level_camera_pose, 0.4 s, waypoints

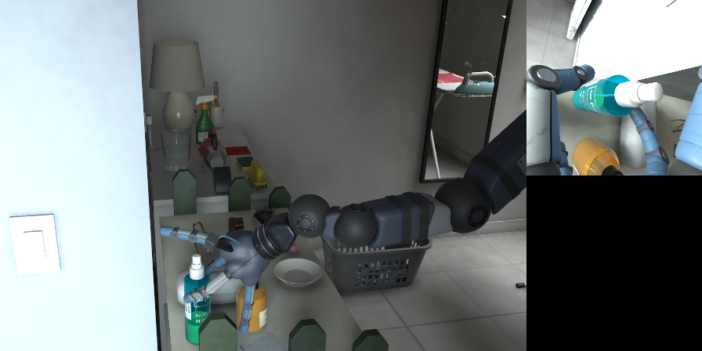R -104 549 873, -75 64 18, 24 0 97, 65, tips 0 -41 147, 115 0 129, 0 41 147, -115 0 129. Base. Camera 1668, 1 36 93, 100 -2 0
R474637468425564518524500597065t500500500i500500500m500500500r500500500 B500500500

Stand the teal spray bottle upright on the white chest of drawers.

R474637468425564518524500597053t500508500i499500500m500494500
